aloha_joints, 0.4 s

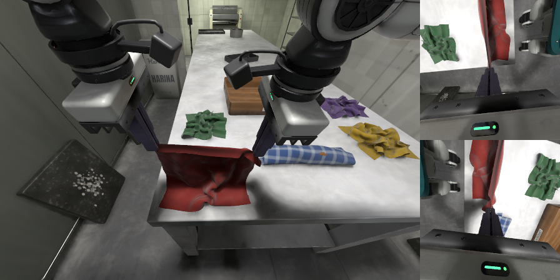R joints 120 37 -90 120 109 -92 -6, 368 -116 180, 17 0 -99, 99 0 17, 2. L joints 126 39 -93 119 114 -92 -9, 365 129 204, 17 1 -99, -99 -1 -17, 2. Torso joints 397. Base. Head 0 45. Camera 152 0 429, 71 0 -71, 0 -100 0
[2.195, 0.676, -1.624, 2.077, 1.995, -1.609, -0.161, 0.02, 2.087, 0.642, -1.577, 2.101, 1.909, -1.607, -0.109, 0.01, 0.397, 0.000, 0.000, 0.000, -0.001, 0.784]

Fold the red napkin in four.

[2.124, 0.667, -1.666, 2.035, 1.901, -1.571, -0.206, 0.00, 2.019, 0.632, -1.621, 2.052, 1.816, -1.571, -0.159, 0.00, 0.397, 0.000, 0.000, 0.000, -0.003, 0.783]
